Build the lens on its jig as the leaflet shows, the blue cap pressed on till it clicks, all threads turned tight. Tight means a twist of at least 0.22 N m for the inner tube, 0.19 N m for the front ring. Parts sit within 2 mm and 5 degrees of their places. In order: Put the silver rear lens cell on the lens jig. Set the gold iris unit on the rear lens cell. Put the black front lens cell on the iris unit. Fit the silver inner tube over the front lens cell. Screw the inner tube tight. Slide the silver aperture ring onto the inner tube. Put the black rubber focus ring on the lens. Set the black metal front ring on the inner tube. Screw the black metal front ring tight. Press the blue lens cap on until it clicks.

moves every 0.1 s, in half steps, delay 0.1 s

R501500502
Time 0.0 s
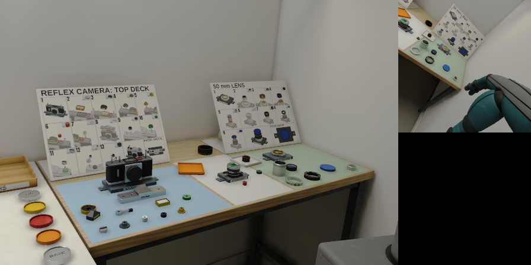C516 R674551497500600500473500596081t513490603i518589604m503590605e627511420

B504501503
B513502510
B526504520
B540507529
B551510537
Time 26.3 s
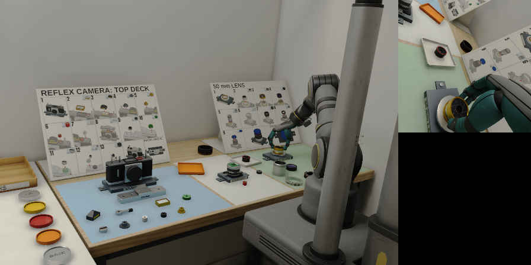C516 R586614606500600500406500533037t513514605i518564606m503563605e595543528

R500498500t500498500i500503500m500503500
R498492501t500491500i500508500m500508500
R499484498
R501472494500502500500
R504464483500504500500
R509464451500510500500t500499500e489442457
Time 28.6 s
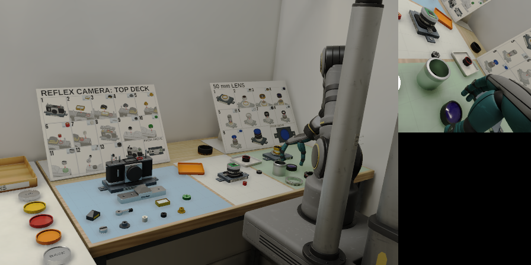C516 R591617574500600500415500553055t513505605i518573606m503572605e594521506

R500502500
R500504500
R500508500
R501510502
R501512502
R501512502
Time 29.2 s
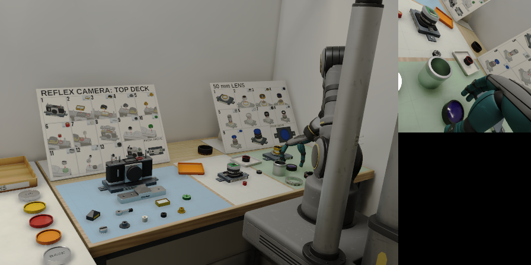C516 R592619574500600500415500553055t513505605i518573606m503572605e594521507

R500510500
R500510500
R500510500t500502500i500498500m500497500
R498512501t500504500i500496500
R498510501t500507500i500493500m500494500
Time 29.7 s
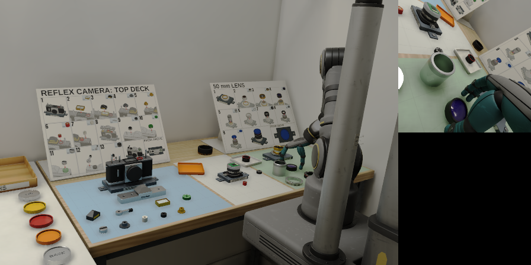C516 R592621574500600500415500553053t513506605i518572606m503571605e594522508

R500508500500502500500t500511500i500489500m500490500
R501502502500504500500t500511500i500489500m500488500
Rt500511500i500489500m500489500
Rt500500499i500498500m501500500
R500500500t501507499i499496499m501500499
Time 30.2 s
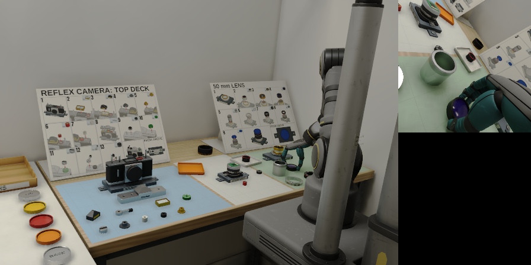C516 R592622574500600500416500555035t513514605i518561606m503561606e594522508

Rt501514497i499493498m501498498
Rt501518496i499490497m500495498
R500496500
R498480501t501517496i500488497m500493498
R499460506
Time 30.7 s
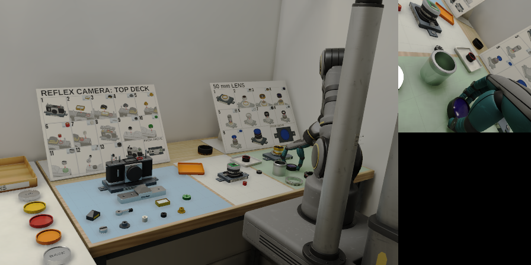C516 R592622574500600500416500555034t513516604i518562605m503562605e594522508

R494432525
R490416551
R482424587
R479446615
R476474627
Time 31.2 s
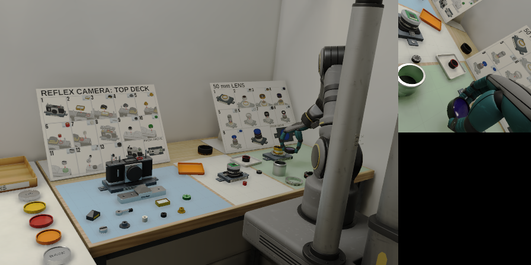C516 R590607584500600500416500555033t513516604i518561605m503561605e593521506

R476494619
R480510588
R488520555
R496518527
R499510510
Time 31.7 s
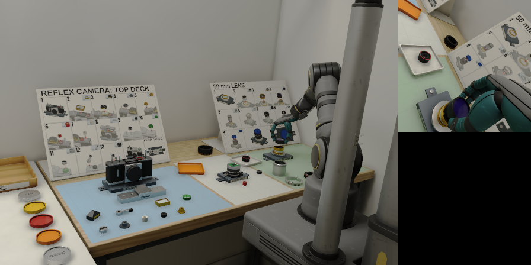C516 R586607605500600499416501555033t513516604i518561605m503561605e592533521

hold
hold
hold
R500502500
R498506501
R497510499
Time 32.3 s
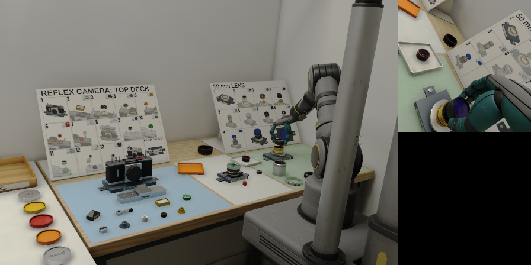C516 R586608606500600500416500555033t513516604i518561605m503561605e592535522

R497510499
R499510498
R500510500
R500510500
R500512500
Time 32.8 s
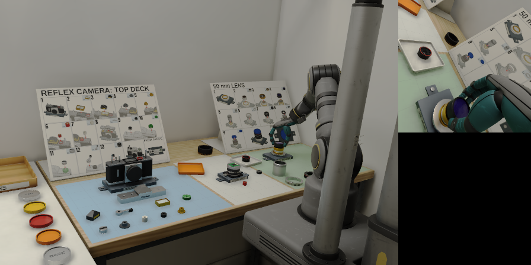C516 R585611605500600500416500555033t513516604i518561605m503561605e592535523

hold
R500506500t502517496
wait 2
R500502500500502500500t501509499i499494499m500497499
R500502500500504500500t499500500i500500501m500500501
Rt500499500i500501500m500501500
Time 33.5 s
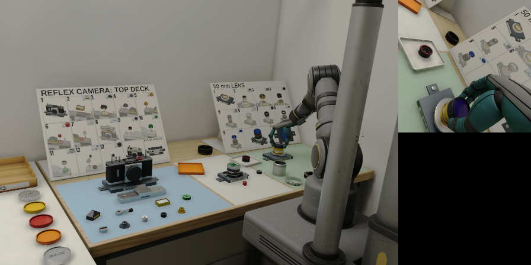C516 R585612605500600500417500555034t513515604i518561605m503561605e592536523

Rt500499500i500502500m500502500
R500500500t500498500i500502500m500502500
R500498500t500497500i500503500m500503500
R500490500t500492500i500509500m500509500
R500484500t500490500i500511500m500511500
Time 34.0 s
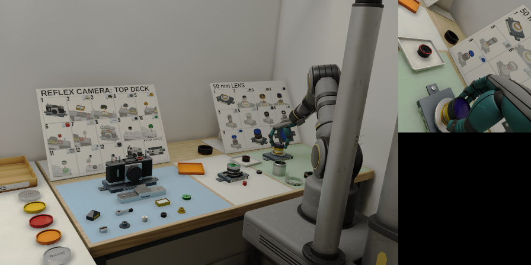C516 R585612605500600500417500556041t512512604i518565606m503565605e592535523

R500472496
R496466486m500505500
R491466456
R487474423e486442438
R481482391e485430417
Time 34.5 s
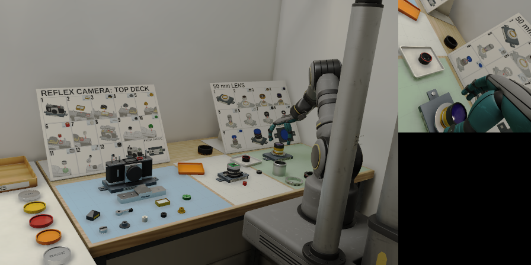C516 R584606599500600501417500557060t512503604i518575606m503575605e591528516

R477490375
R475498367498500501500
R476504366
R478510376
R482516393
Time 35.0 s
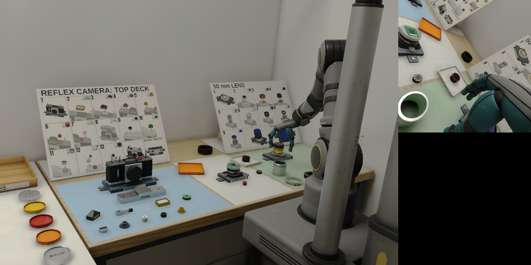C516 R579605573500600501418499557060t512503604i518575606m503575605e590517498

R485526429
R493530462
R497522488
hold
hold
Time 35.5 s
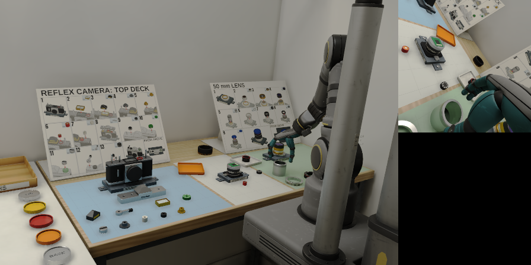C516 R577610561500600500418500557060t512503604i518575606m503575605e590513489

hold
R501502502
R501506502
R501510502
R501512502
R501512502
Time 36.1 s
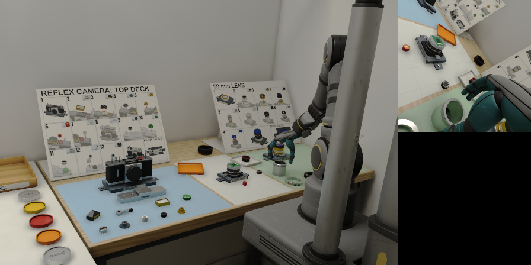C516 R577611561500600500417500556060t512503604i518575606m503575605e590514490

R501512502
R498512501
R498512501
R500512500
R500512500
